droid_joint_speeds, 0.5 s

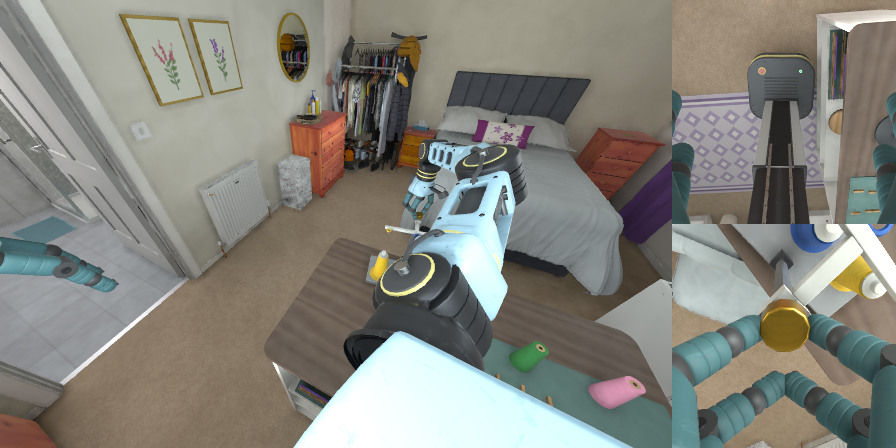R joints 49 107 -81 50 120 -74 -121, 187 -777 297, 0 0 -100, 49 87 0, 19, tips 18 -17 130, 19 18 130, -19 5 126, -19 -5 126. L joints 129 10 -100 78 -53 96 -23, 452 -15 546, 0 0 -100, 0 -100 0, 112, tips 19 66 131, 19 -66 131, -19 -66 131, -19 66 131. Torso joints 932. Base. Head -60 39. Camera 120 -78 773, 37 -67 -64, -87 -50 1

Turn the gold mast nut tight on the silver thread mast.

[-0.09, 0.02, -0.06, -0.08, 0.16, 0.03, 1.96, 0.96, 0.000, -0.004, 0.002, 0.000, 0.005, 0.005, 0.000, 0.004, 0.003, 0.000, -0.005, 0.005, 0.00, 0.00, 0.00, 0.00, 0.00, 0.00, 0.00, 0.00, 0.000, 0.000, 0.000, 0.000, 0.000, 0.000, 0.000, 0.000, 0.000, 0.000, 0.000, 0.000, 0.000, 0.000, 0.000, 0.000, 0.00, 0.00]
